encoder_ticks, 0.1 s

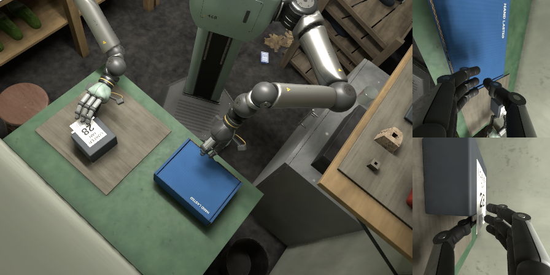R joints 44 75 -102 119 64 -40 55, 553 -411 87, 95 -20 -23, 22 -5 97, 13, tips 0 -18 145, 23 18 146, 0 13 147, -23 15 147. L joints 85 36 -79 111 -73 -20 -57, 585 47 169, 43 -31 -85, 68 -51 53, 6, tips 0 12 145, 23 -11 146, 0 -11 147, -23 -11 146. Torso joints 698. Base. Camera 1019 -38 1197, -43 7 -90, -21 96 17
2543,2903,884,3406,2774,1589,2675,13,0,-18,145,23,18,146,0,13,147,-23,15,147,3019,2456,1147,3312,1223,1817,1402,6,0,12,145,23,-11,146,0,-11,147,-23,-11,146,698,0,0,2048

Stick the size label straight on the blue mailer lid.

2543,2904,884,3407,2773,1589,2676,3,0,-13,145,23,14,146,0,7,147,-23,10,147,3019,2456,1147,3312,1223,1816,1401,6,0,13,145,23,-11,146,0,-11,147,-23,-11,146,698,0,0,2048
